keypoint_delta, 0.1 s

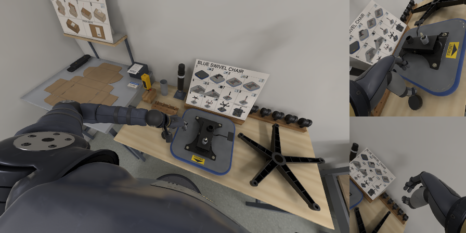R 523 195 222, 1 94 34, 2 -34 94, 17, tips 15 31 124, 23 62 125, 6 63 125, -10 40 66, -21 39 60. L 16 597 290, 1 100 -1, -89 1 -46, 64, tips 15 -7 124, 24 -86 125, 6 -86 125, -10 -40 66, -21 -39 60. Base. Head 21 57. Camera 727, 0 84 55, 100 0 0

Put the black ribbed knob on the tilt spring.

R500500500500501496500498504t500500500i500500500m500500500r500500500l500500500 L459525514505500500493501503t500500500i500500500m500500500r500500500l500500500 B500500500 E499500
